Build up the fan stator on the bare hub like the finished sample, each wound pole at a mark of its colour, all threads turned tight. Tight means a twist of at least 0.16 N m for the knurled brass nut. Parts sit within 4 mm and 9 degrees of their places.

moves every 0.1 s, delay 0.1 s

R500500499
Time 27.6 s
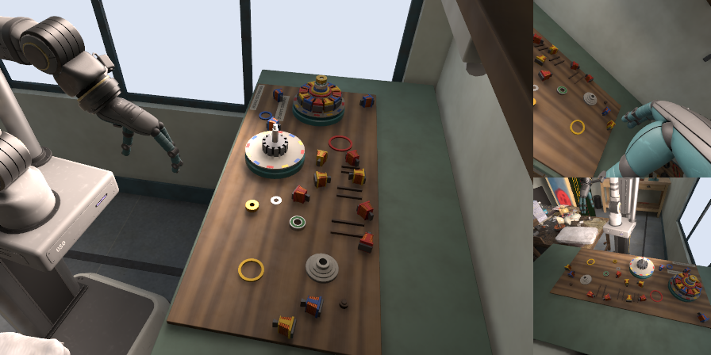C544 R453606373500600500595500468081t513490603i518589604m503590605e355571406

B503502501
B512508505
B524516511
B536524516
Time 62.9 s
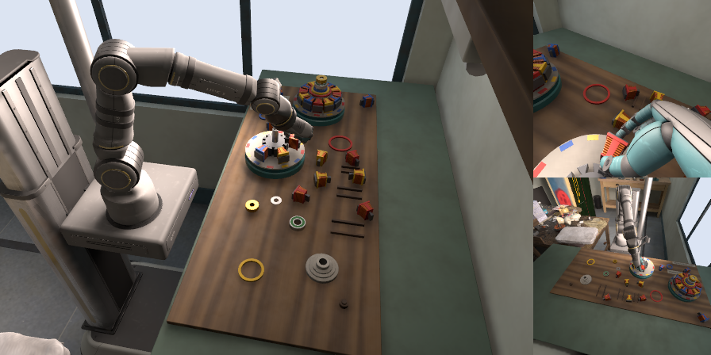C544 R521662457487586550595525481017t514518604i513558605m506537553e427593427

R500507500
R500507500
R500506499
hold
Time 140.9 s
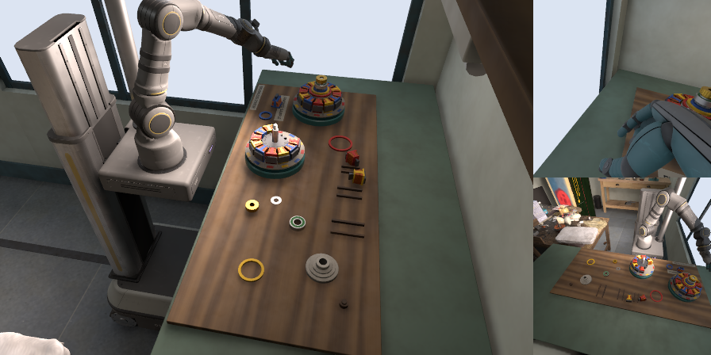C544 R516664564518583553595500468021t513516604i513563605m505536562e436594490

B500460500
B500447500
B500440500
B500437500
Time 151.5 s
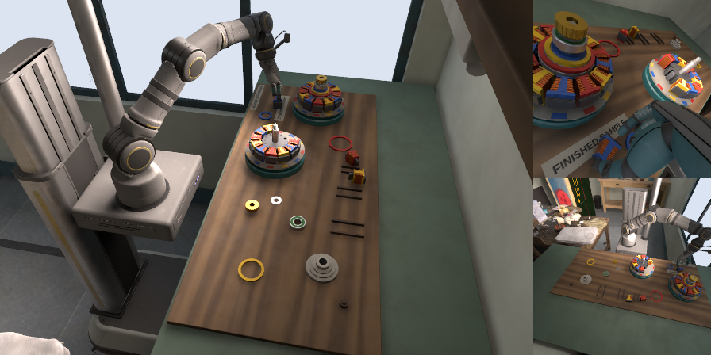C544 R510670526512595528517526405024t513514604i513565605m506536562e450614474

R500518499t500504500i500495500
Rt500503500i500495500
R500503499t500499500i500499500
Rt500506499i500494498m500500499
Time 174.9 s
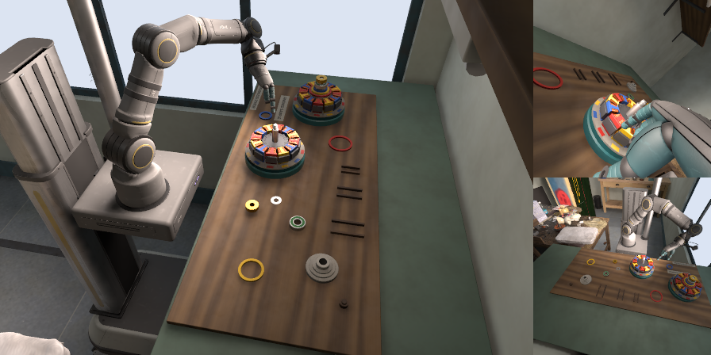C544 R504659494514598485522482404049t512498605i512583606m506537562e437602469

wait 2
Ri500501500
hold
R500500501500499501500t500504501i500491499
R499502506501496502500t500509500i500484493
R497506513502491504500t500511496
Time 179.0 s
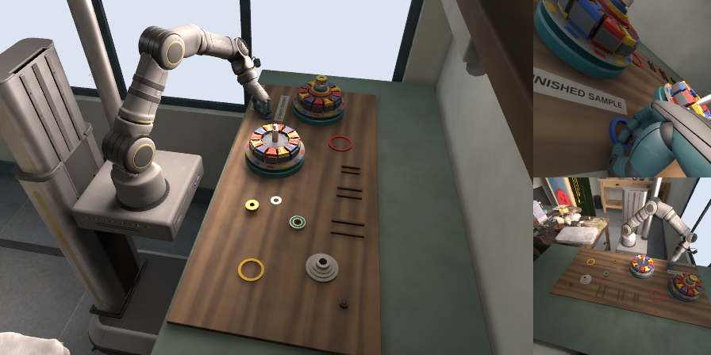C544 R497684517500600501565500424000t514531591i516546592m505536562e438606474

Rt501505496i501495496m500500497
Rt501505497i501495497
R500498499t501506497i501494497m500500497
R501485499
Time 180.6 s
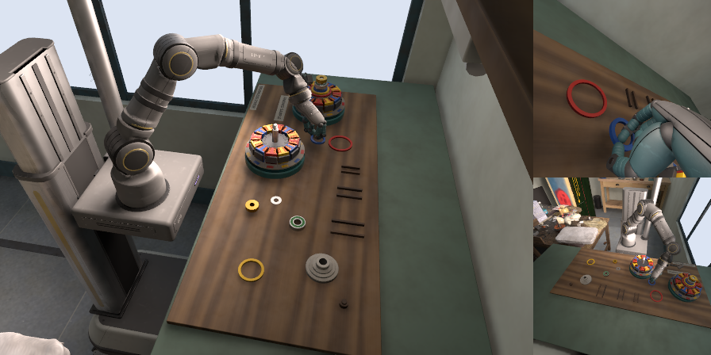C544 R538675473499600501565501424000t515531590i516545591m505537553e449605461

R555502439
R542506454
R527512470
R513516485
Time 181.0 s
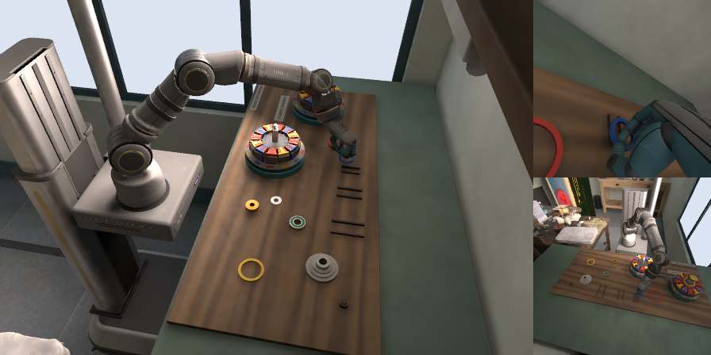C544 R555677454499600501565501424000t515531590i516545591m505538553e460612456

R505518493
R501513498
R500508499
hold
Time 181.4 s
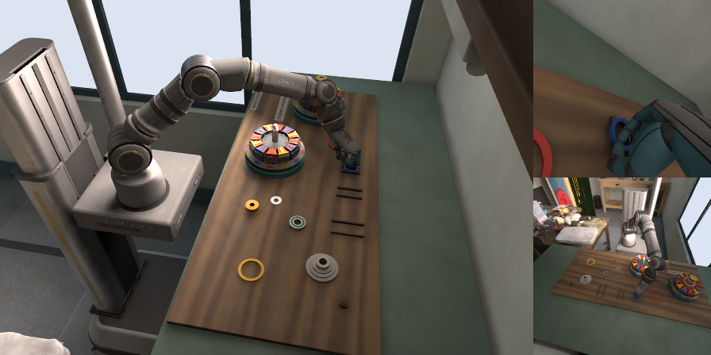C544 R557682452500600500565501424000t515531590i516545591m505538553e463615455

hold
hold
hold
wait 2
R499499500
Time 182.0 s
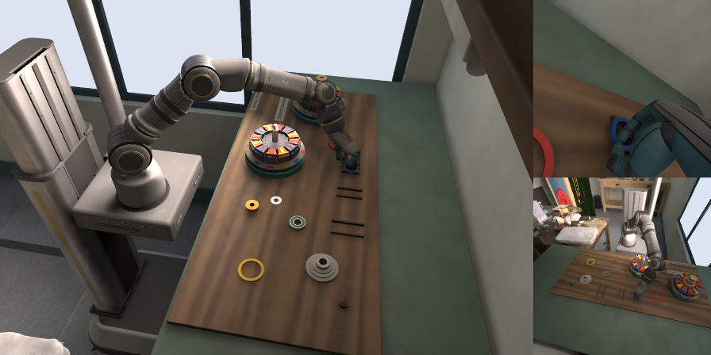C544 R557682452500600500566501424000t515531590i516545591m505538553e463615455

hold
hold
R500500500
hold
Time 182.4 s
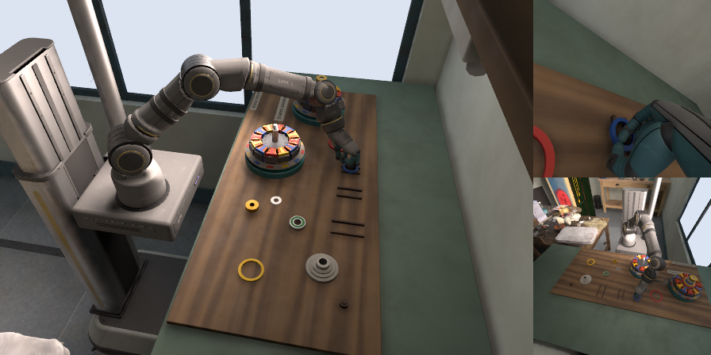C544 R557682452500600500566501424000t515531590i516545591m505538553e463615455

hold
Rt500504498i501495497
R500501499t500501499i500498499
Rt500499500i500501500
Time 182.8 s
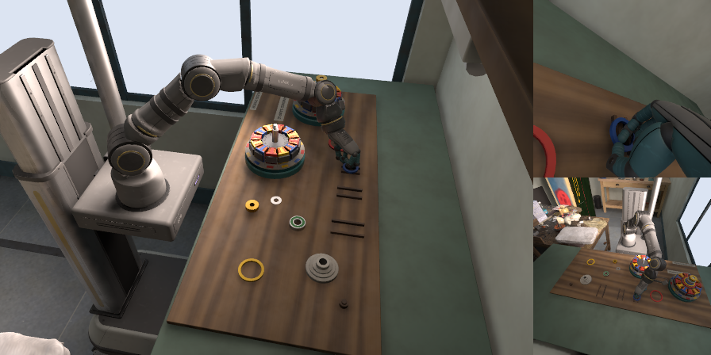C544 R557682452500600500566501424000t515530590i516545591m505538553e463615455

Rt500499500i500502500
Rt500498500i500503500
R500498499t500497500i499503500
R499486501500499500500t500494500i499508500m500500501
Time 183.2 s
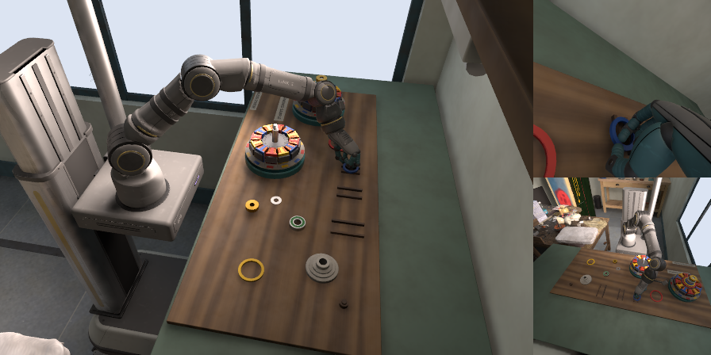C544 R557682452500600500566500424001t515529590i516547591m505538553e463615455

R498472506500496500500t500496500i499509501m500499505
R492467525500486500500t500498500i499505500m500500505
R486472547500475500500m500500505
R481485565500465500500i500499500m500500505e477478500
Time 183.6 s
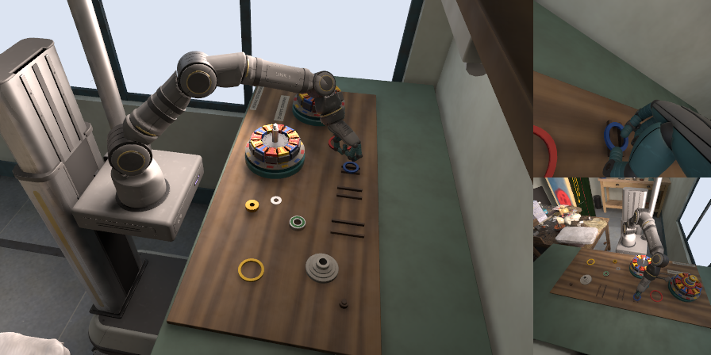C544 R556675456500600500571500429008t515525590i515554591m505537557e461613455

R479496570500462500500
R483506558500468500500m500500503
R488510541500477500500
R493509522m500500501
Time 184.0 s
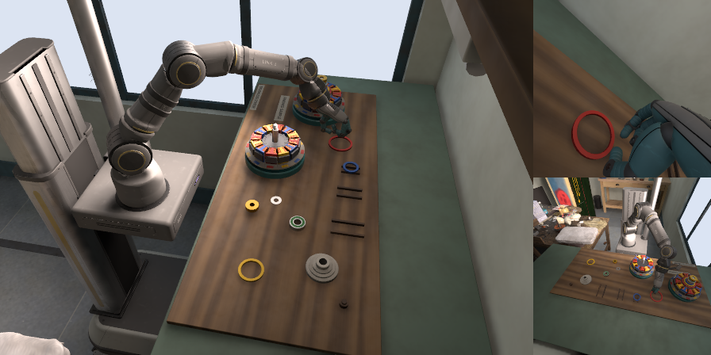C544 R550674476500600500592500461008t515525590i515554591m505537562e455607455

R497505509
hold
hold
hold
R500509499
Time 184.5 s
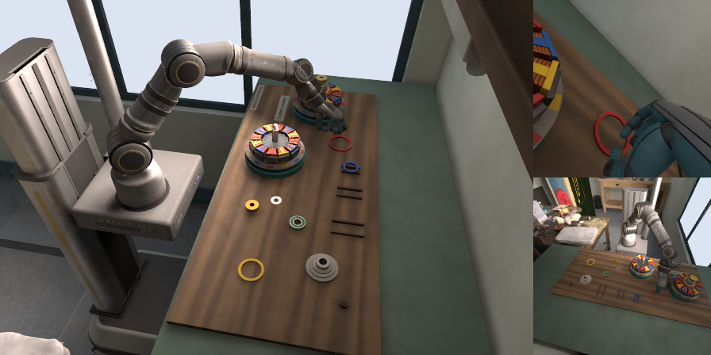C544 R549676480500600500595500467008t515525590i515554591m505537562e454607456

R501518499
R500525499
R501525499t500502500i500498500
R500517499t500504500i501495500
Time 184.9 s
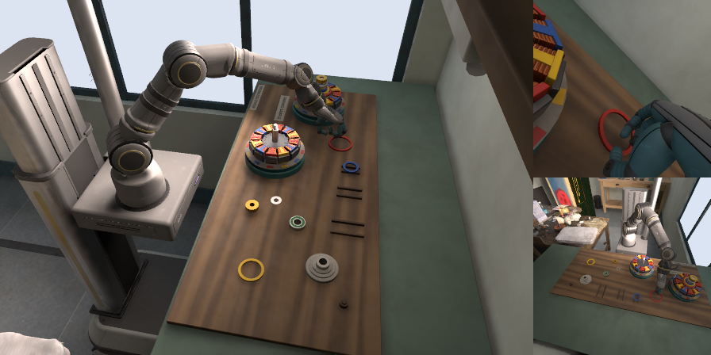C544 R549680481500600500594500467008t515525590i515554591m505537562e455608457

R500509499
Ri501495500
Rt500502500i500495500
hold
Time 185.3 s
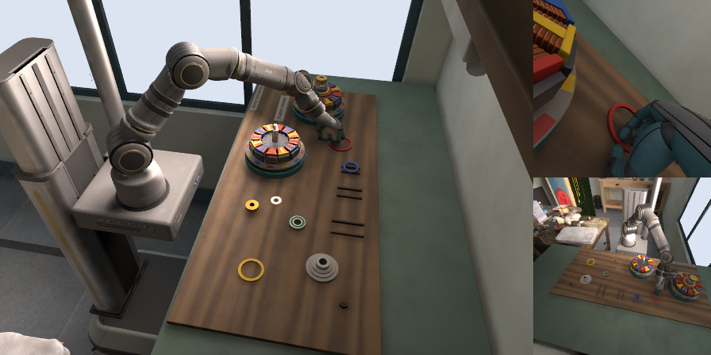C544 R549684480500600500594500467002t515528590i516549591m505537562e456609457

Rt500503500i500495500
Rt500503500i501495500
Rt500504500i500498500
Rt500500499i500499499
Rt500502498i500497498m500500498
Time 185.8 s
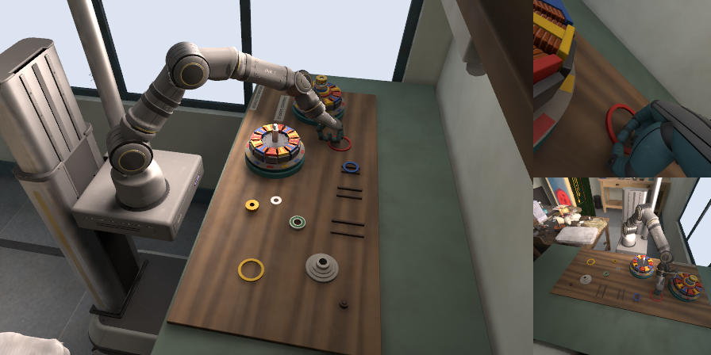C544 R549684480500600500594500467000t515531591i516545592m505537562e456609457

Rt500505497i501494496m500500497
Ri501495497
Rt501506498i501494497m500500497
R500498499
R500487499m500500497
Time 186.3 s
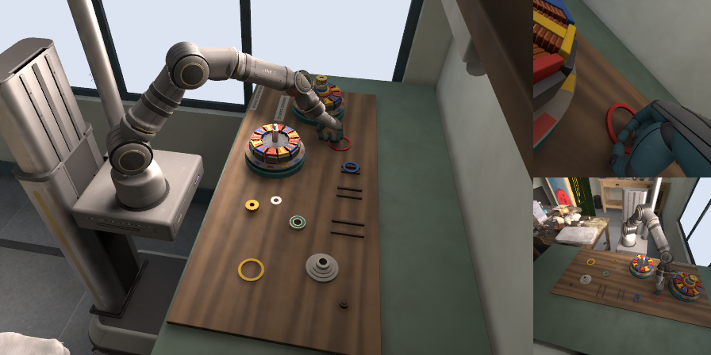C544 R549684480500600500594500467000t515531590i516545591m506537559e456609457

R500474496
R499464479500503500500
R498464459500507500500m500500498
R497476436500512500500
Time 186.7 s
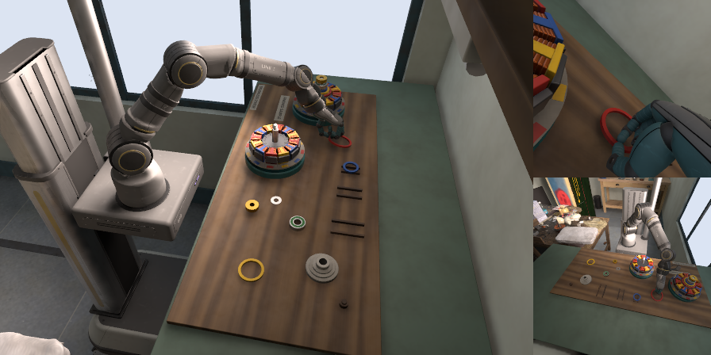C544 R549678479500600500594500467000t515531590i516545592m506537556e454607456

R497489422500515500500
R496499415500517500500m500500498
R496503412500517500500
R496504412500517500500
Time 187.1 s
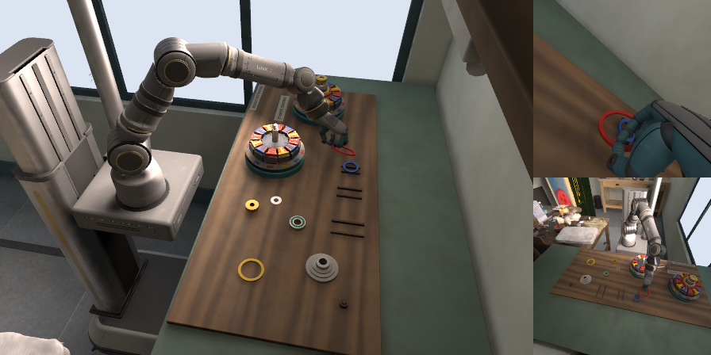C544 R548673458500600500589500454000t515531590i516545592m506537554e450603450

R496505412500517500500
R496504412500517500500
R496504413500517500500
R496504419500516500500
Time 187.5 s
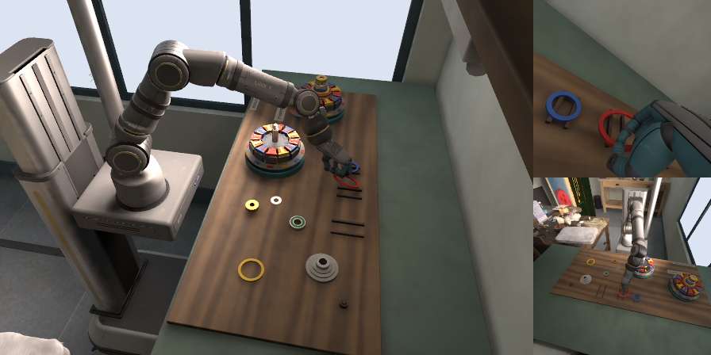C544 R547674430500600500579500438000t515531590i516545592m506537553e450602443

R496506429500514500500
R497509449500510500500
R498514468
R500517485499503500500
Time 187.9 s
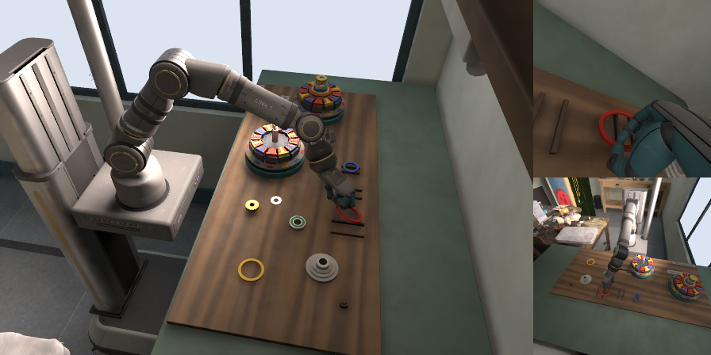C544 R545676407500600501568501426000t515531590i516545592m506537553e453603438

R500517494
R500513498
hold
hold
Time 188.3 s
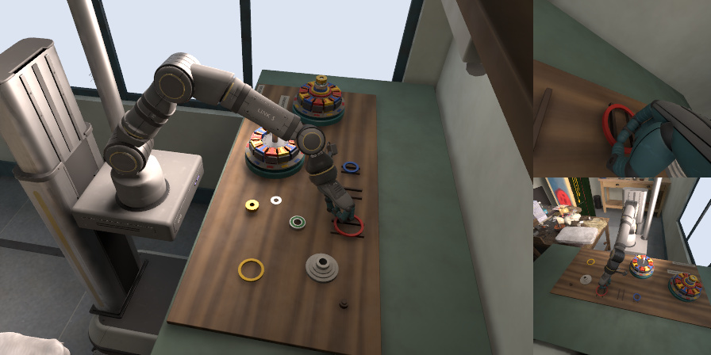C544 R545681403500600500566500425000t515531590i516545592m506537553e455605437

hold
Rt501504498i501496497m500501500
R500503500t500501499i500498499
Rt500499500i500501500m500499500
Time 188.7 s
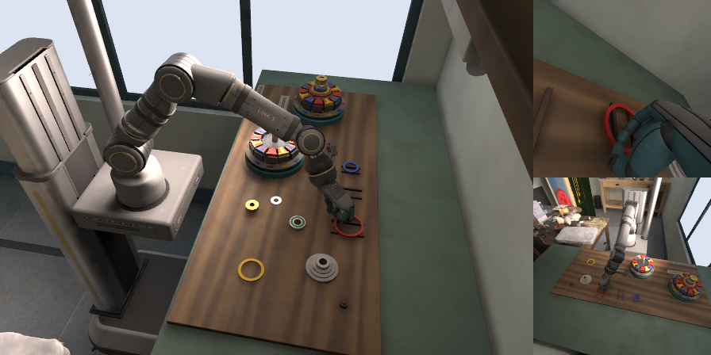C544 R545681403500600500566500425000t515531590i516545592m506537553e455605437

Rt500499500i500502500m500499500
Rt500498500i500503500
R500499499t500497500i500503500
R498486499t500494500i499508500m500500501
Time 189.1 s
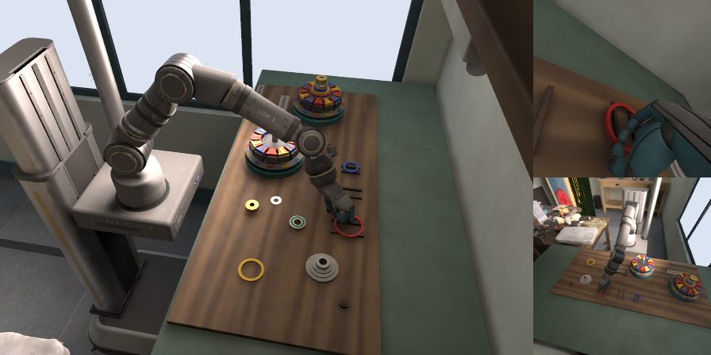C544 R545682403500600500566500425000t515529590i516546591m506537553e455605438

R494473496500503500500i499509500m500500505
R477466486500514500500t500498500i499506500m500499506
R458469475500526500500i500502500m500500505
R440481464500537500500m500500505
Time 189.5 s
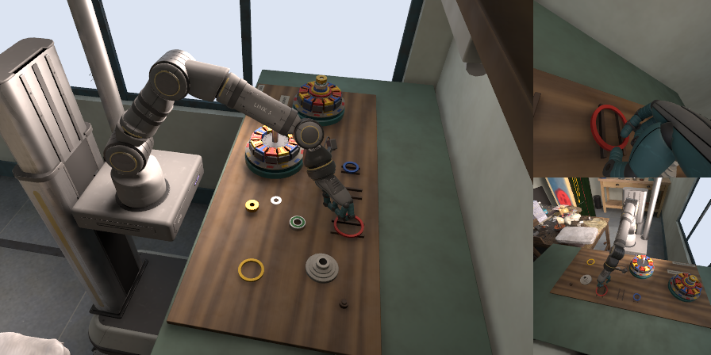C544 R542675401500600500560500420008t515525590i515555591m506536558e453603438

R429492458500543500500i500499500
R423501454500546500500
R422504453500547501500
R424505455500546501500
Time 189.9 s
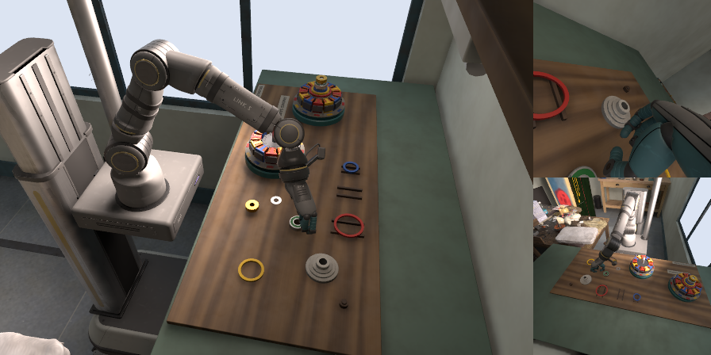C544 R520672388501600500520500402007t515525590i515554591m506536562e444598439

R429506458500543501500
R444508467500534501500
R461510477500524501500
R479508488500513501500
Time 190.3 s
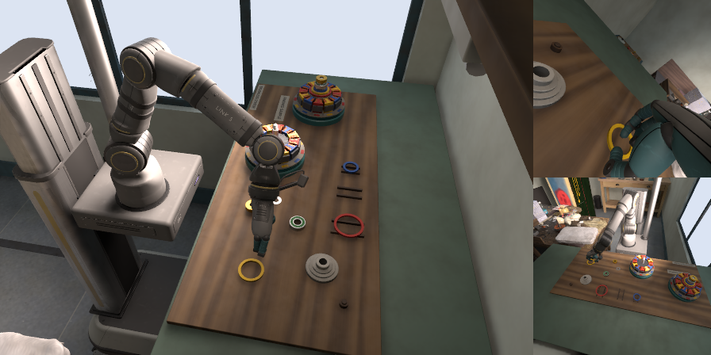C544 R499674376500600500476501403007t515525590i515554591m506536562e440596437

R491505494
hold
R500501499500501500500
hold
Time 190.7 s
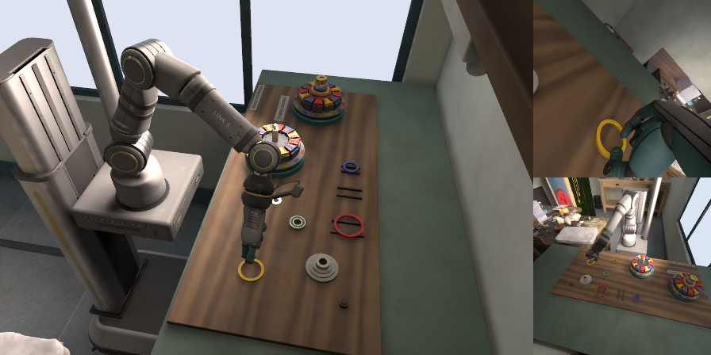C544 R496676374500600500468500405007t515525590i515554591m506536562e440596436

hold
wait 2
R500509500
R499518501
R499525501
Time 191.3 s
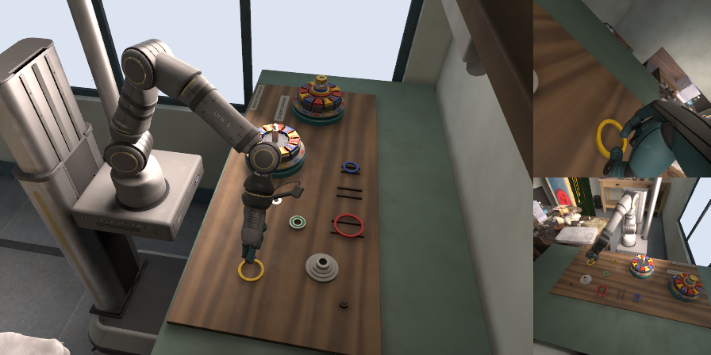C544 R496676374500600500467500405007t515525590i515554591m506536562e441597436

R499525501t500502501i500498501
R500517500t500504501i500495501
R500510500i500495500
Rt500503500i501494500
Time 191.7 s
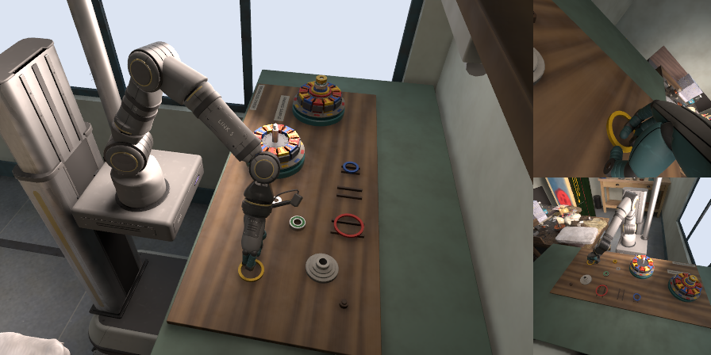C544 R495684374500600500467500405005t515527591i515552592m506536562e444598436

Ri501495500
Rt500502500i501495500
Rt500503500i501495500
Rt500504500i500495500
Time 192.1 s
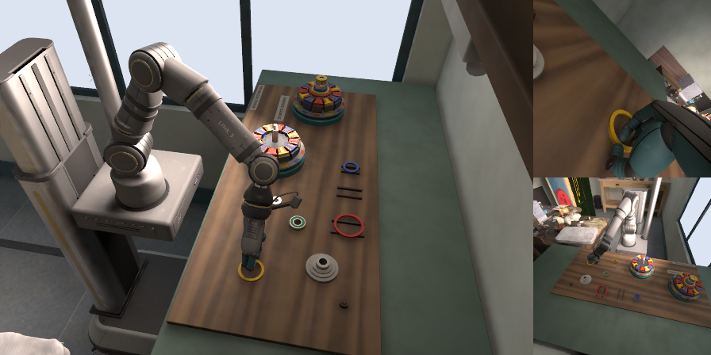C544 R495684374500600500467500405000t515530591i516547592m506536562e444598436

Rt500500499i500499499
Rt500502498i500498498m500501499
Rt501504497i501496497m500500497
Rt501505497i501495497
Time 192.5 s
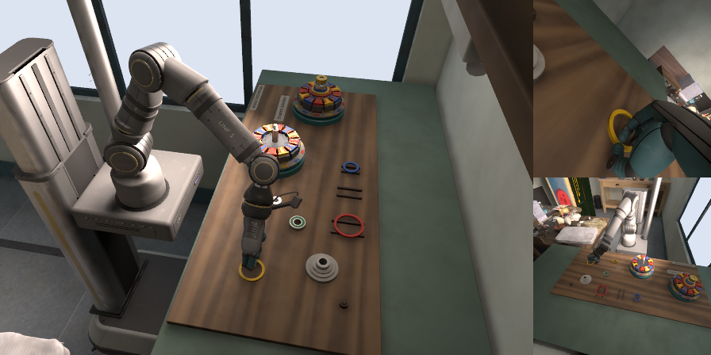C544 R495684374500600500467500405000t515530590i516546591m506536562e444598436

Ri501494498m500500497
Rm500500497
R501498500
R501487501i501494497m500500497
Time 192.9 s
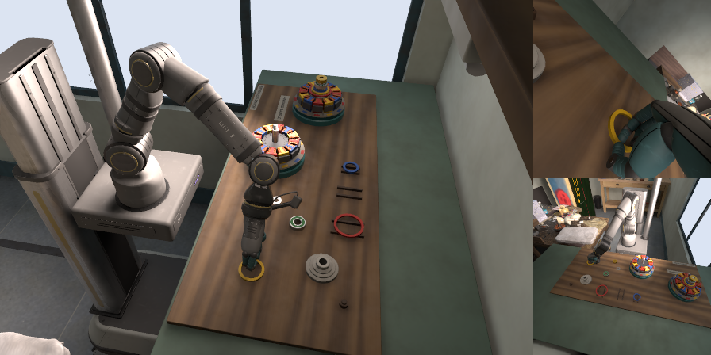C544 R495684374500600500467500405000t515531590i516545591m506537558e444598436

R503475503500499500500t500506498
R516469516500496500500
R532472531500492500500m500500498
R548481547500488500500
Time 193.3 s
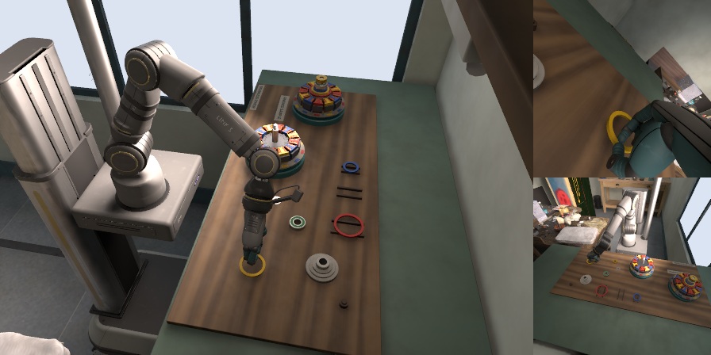C544 R496679375500600500468500405000t514531590i516545592m506537555e442597437

R557490556500485500500
R560495559500484500500t501506497m500501499
R561498560500484500500e525514511
R561498561500485500500
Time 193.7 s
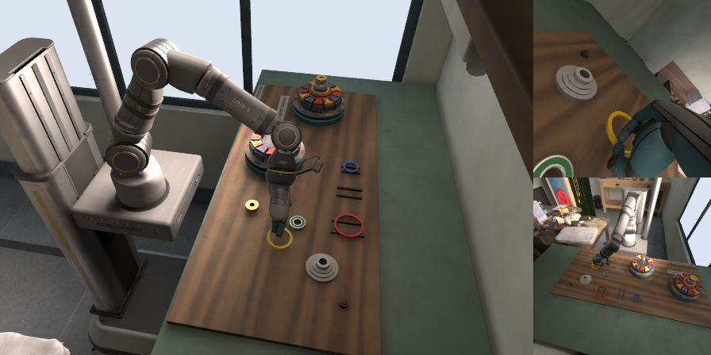C544 R513674391500600500482500402000t514531590i516545592m506537554e445599441

R562498561500485500500
R562498561500484500500
R561499561501484500500
R559499559501484499500
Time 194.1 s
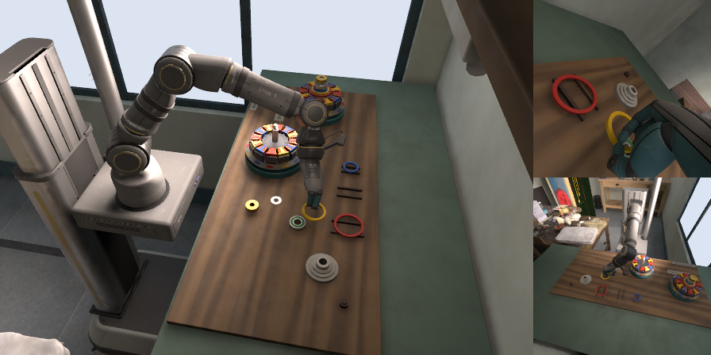C544 R532673410499600499499499400000t514531590i516545592m506537553e455605445

R555500555501486499500
R544504543500489499500
R531510531500492499500
R518515517500495499500
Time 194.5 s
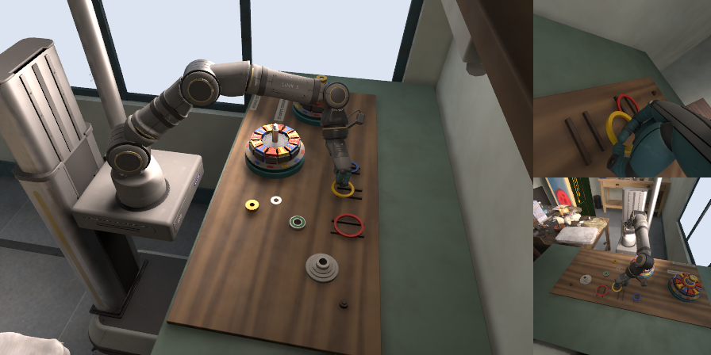C544 R550673428499600500515500401000t514531590i516545592m506537553e466616449

R509518509
R504519503
R501518501
R500513499
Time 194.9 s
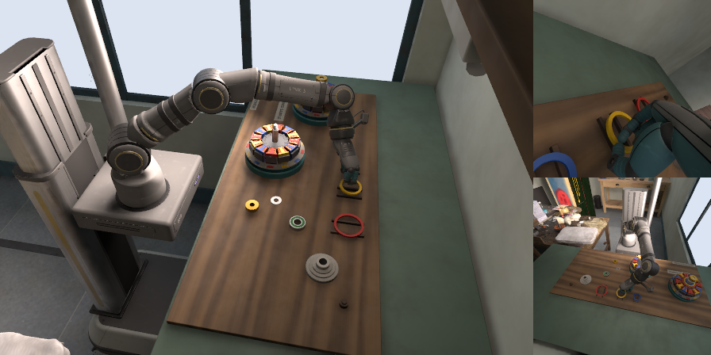C544 R554678433500600500519500402000t514531590i516545592m506537553e469622451

hold
hold
hold
hold
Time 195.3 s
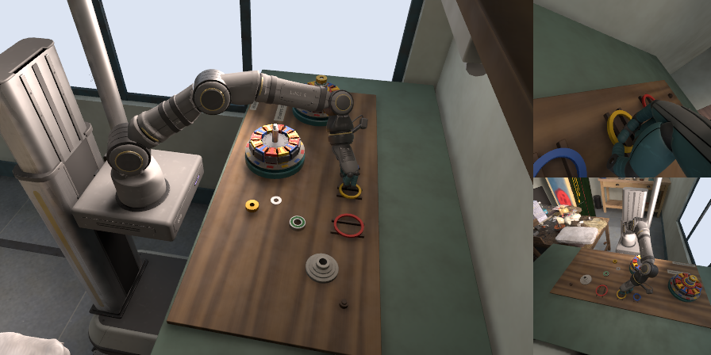C544 R555682433500600500519500402000t514531590i516545592m506537553e469622451

Rt501505498i501496498
R500501499t500502499i500498499
Rt500499500i500501500
Rt500498500
Rt500497500i500503500
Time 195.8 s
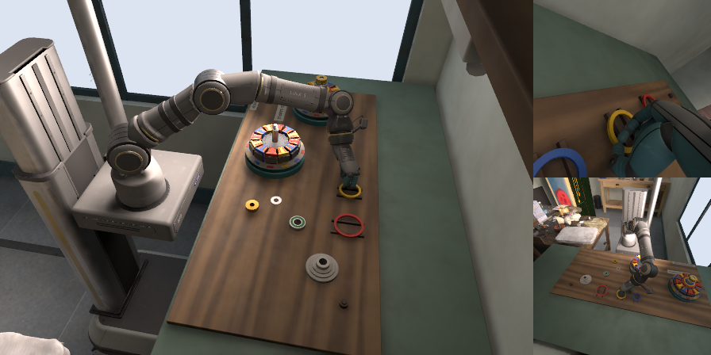C544 R555682433500600500519500402000t514531591i516545592m506537553e470622451

R500497499t500497500i499504500
R499485497t500494500i499508500m500500501
R497472492t500496500i499508500m500499505
R490469472t500498500i499505500m500499506
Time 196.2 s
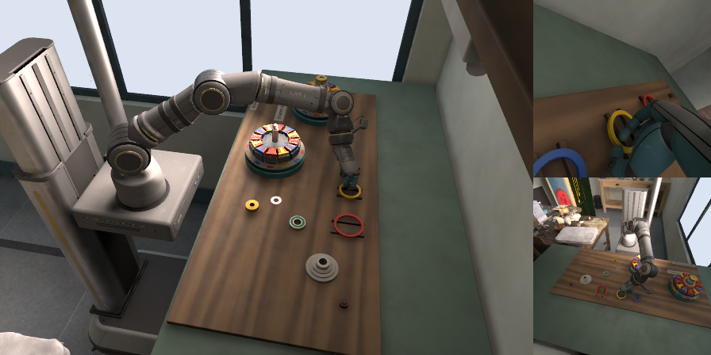C544 R555681433500600500519500402004t514527590i515549591m506538553e469622451

R484475453m499499506
R481487445m499500505
R483496451
R489501468
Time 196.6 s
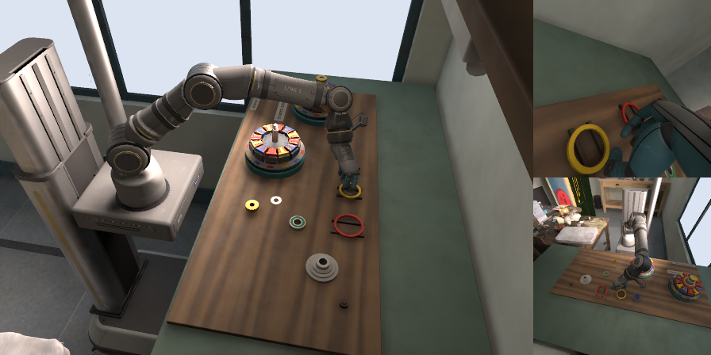C544 R551673422500600500519500402008t514525590i515554591m505536560e465615447

Ri500499500
hold
hold
hold
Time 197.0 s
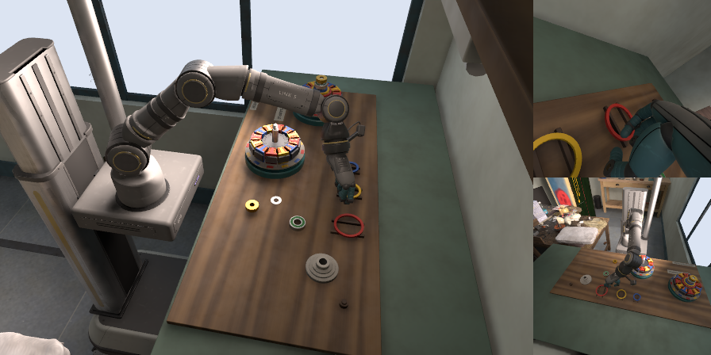C544 R548673414500600500519500402008t514525590i515554591m505536562e463613444

hold
Rt501498503i500504505m500500504
Rt500488511i498514512m499504519
Rt501475514i502526513m499524537
Rt500469509i504526507m500544537
Rt499477502i503518501m501545523
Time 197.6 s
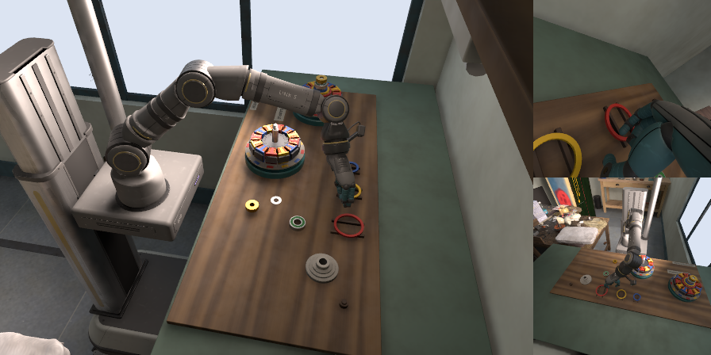C544 R548673414500600500519500402028t515514601i514570604m504539582e463613444

Rt498487499i504509499m501534507
Ri503504499
hold
Ri501501500
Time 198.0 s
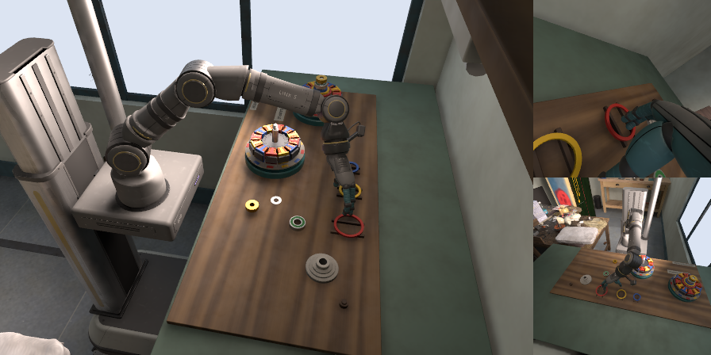C544 R548673414500600500519500402081t513490603i519588604m505587605e463613445

Rm500501500
R498498496t500508501i500491501m500495500
R495495486t500514501i500485501m500490500
R490492472t500515501i500487500m500488500
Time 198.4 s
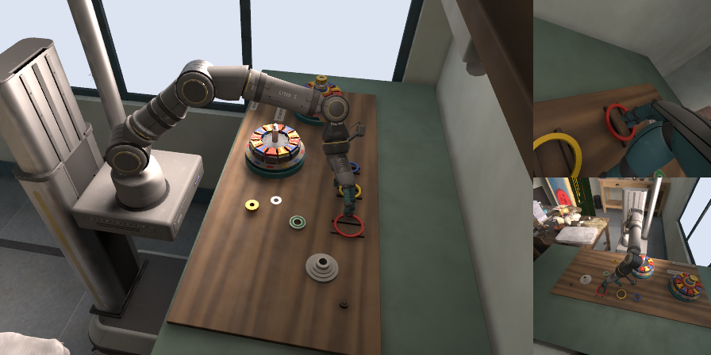C544 R548673414500600500519500402081t513491604i520587605m505588605e463613444

R485490454t499512500i500489500m500488500
R480489442t499511500m500488500
R478490434t500506500i500495500m500489500
R477490433t500505500i500495500m500495500
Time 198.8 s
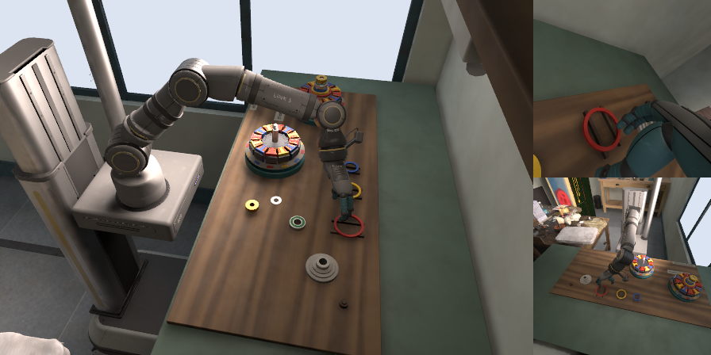C544 R544671403500600500519500402051t513508605i520571605m505573605e460610441

R477490434t500501500i500499500m500500499
R479491439t500507499i500497500m500498499
R481493447t500499500i500499500m500499500
R485497457t501507499i500495499m500495500
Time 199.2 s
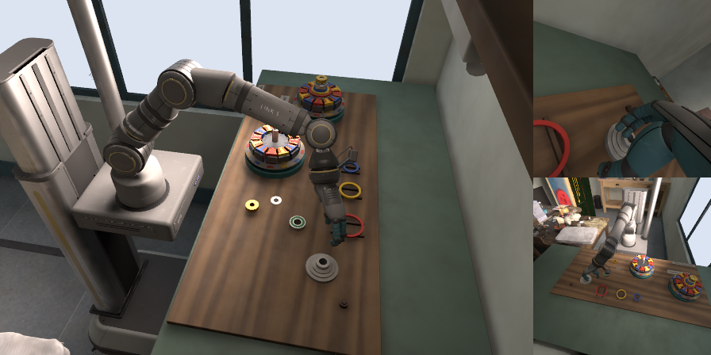C544 R537668382500600500519500402042t513513605i520567605m505568605e457607434

R489501468t500498500i500499500m500499501
R493503479
R496503489
hold
